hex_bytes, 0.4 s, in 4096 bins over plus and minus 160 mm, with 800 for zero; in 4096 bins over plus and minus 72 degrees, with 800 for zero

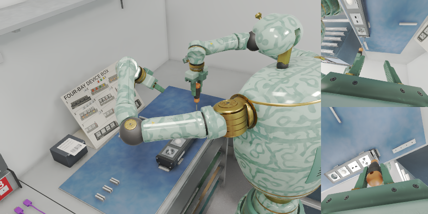R 119 693 1128, 0 100 1, 72 0 70, 33. L -64 619 1064, 50 73 46, -68 0 73, 55. Base. Camera 904, -4 56 83, 100 8 0

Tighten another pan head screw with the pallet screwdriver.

7E57FF8007FE805D2FFFF8008008008008008007F1800800800
